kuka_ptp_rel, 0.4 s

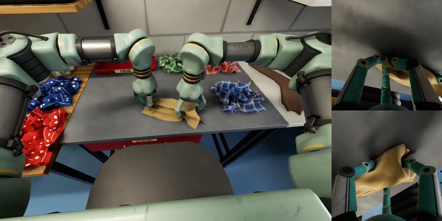R joints 99 33 -95 116 -116 106 35, 428 -120 802, -1 0 -100, -97 -25 1, 69, tips 0 -39 147, 37 20 145, -40 23 147. L joints 99 20 -96 101 -115 104 8, 468 43 803, 0 1 -100, 77 -64 0, 1, tips 0 9 143, 8 -3 144, -5 -6 143. Torso joints 178. Base. Head -5 51. Camera 100 -6 1208, 62 -5 -78, -8 -100 0

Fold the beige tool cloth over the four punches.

R: PTP_REL {A1 0.04, A2 0.14, A3 0.02, A4 0.23, A5 -0.02, A6 0.03, A7 0.09}
R: GRIP(88.8)
R: SET_thumb({thumb_x 0.0, thumb_y -5.4, thumb_z 0.0})
R: SET_index({index_x 4.1, index_y 4.5, index_z -0.1})
R: SET_middle({middle_x 3.3, middle_y -2.4, middle_z 0.1})
L: PTP_REL {A1 0.03, A2 0.05, A3 0.03, A4 0.16, A5 -0.02, A6 0.01, A7 0.11}
L: GRIP(21.6)
